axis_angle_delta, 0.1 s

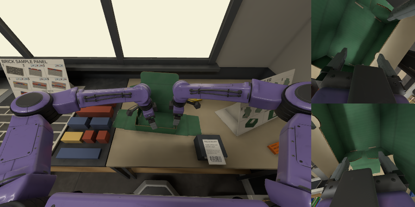R 492 -103 887, 3 -1 -100, 100 -8 3, 90. L 463 29 887, -1 -22 -98, -96 -26 7, 94. Base. Head 2 50. Camera 125 2 1426, 65 2 -76, 3 -100 0

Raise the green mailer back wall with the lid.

right position: -0.1 0.1 -1.1; rotation: 0.41 -0.58 -0.70 0.5; gripper: 9.1
left position: 0.5 0.8 1.3; rotation: 0.16 0.08 0.98 12.7; gripper: 8.5
base: 0.0 0.0 0.0
head: 0.0 -0.1
